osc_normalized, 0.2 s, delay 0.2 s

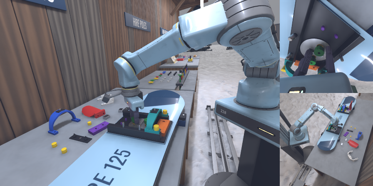R 618 -65 78, 0 0 -100, 9 -100 0, 39. Base. Camera 715 425 325, -25 -92 -30, -96 28 -7

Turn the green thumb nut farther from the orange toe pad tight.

[0.037, 0.036, 0.004, 0.005, 0.004, 0.683, -0.08, 0.000, 0.000, 0.000]
